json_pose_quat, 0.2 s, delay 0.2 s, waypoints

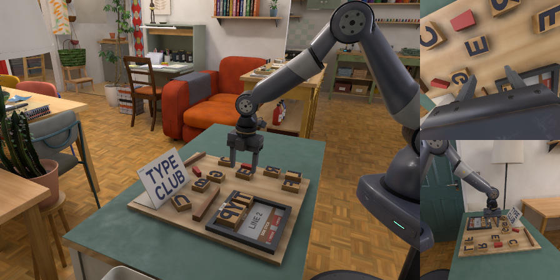R 488 -249 89, 0 0 -100, -75 66 0, 66. Base. Camera 781 550 540, -20 -90 -39, -98 21 2
{"arm": {"position": [0.488, -0.249, 0.089], "rotation": [0.002, -0.410, 0.912, -0.001], "gripper": 0.066}, "base": [0.000, 0.000, 0.000]}

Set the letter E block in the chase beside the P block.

{"arm": {"position": [0.460, -0.302, 0.077], "rotation": [0.001, -0.406, 0.914, -0.001]}, "base": [0.001, 0.000, 0.000]}
